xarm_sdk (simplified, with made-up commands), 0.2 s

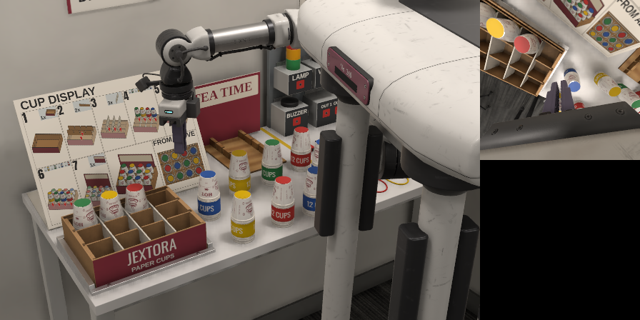R 594 337 189, 0 0 -100, 88 -47 0, 6. Base. Camera -751 534 869, 86 -21 -47, -25 -97 -1
arm.set_servo_cartesian([594.4, 336.6, 189.3, -179.9, 0.2, 61.9])
arm.set_gripper_position(45)
base.move(0.0, 0.0, 0.0)

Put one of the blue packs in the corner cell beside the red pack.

arm.set_servo_cartesian([594.3, 336.5, 189.6, -179.9, 0.1, 61.9])
arm.set_gripper_position(21)
base.move(0.1, 0.0, 0.0)
